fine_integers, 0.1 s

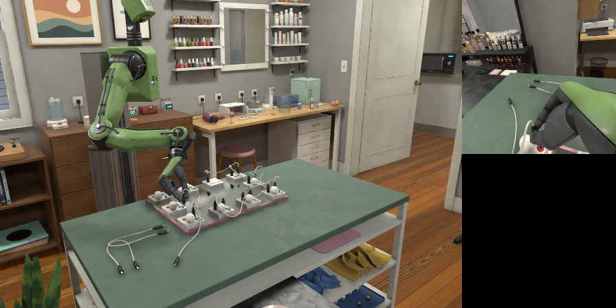R 420 -580 946, 54 -37 -76, -64 -76 -9, 0, tips 14 36 125, 16 58 126, 7 44 65, -10 42 58. Base. Camera 769 -1617 1415, -17 94 -29, 98 17 -2
42040,-58049,94591,26190,-10028,10089,9,1423,3579,12499,1583,5766,12627,671,4409,6510,-987,4212,5778,0,0,0

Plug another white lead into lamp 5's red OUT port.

42046,-58254,93561,26587,-9340,10040,0,1591,4436,12271,1743,4924,12406,669,4407,6519,-989,4209,5787,4,0,-1
